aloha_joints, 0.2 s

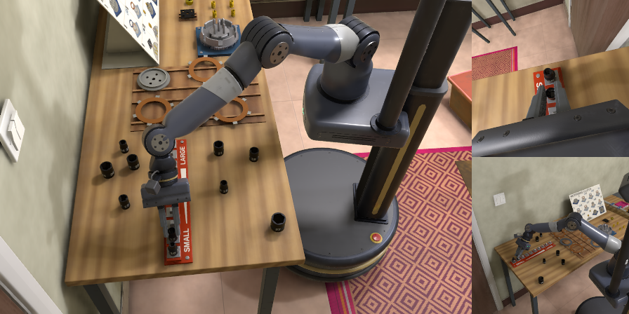R joints -44 70 38 41 59 98, 491 582 58, -19 60 -77, 95 31 0, 17. Torso joints 511. Base. Camera 280 1109 1045, 7 -61 -79, -99 -12 1
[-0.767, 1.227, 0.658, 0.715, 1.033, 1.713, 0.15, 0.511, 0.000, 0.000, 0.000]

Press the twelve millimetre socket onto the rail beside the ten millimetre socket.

[-0.766, 1.224, 0.660, 0.714, 1.036, 1.715, 0.00, 0.511, 0.000, 0.000, 0.000]
